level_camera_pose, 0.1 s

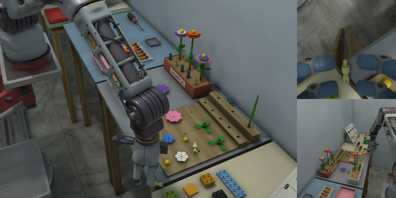R -3 686 497, 0 100 1, 17 -1 99, 23, tips 18 -19 131, 18 20 131, -18 19 130, -18 -19 131. Base. Camera 734, 0 64 77, 100 0 0
R499671374500600501517499599023t500500500i500500500m500500500r500500500 B500500500

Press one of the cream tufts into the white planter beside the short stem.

R500672373500600501516499599023r500499500
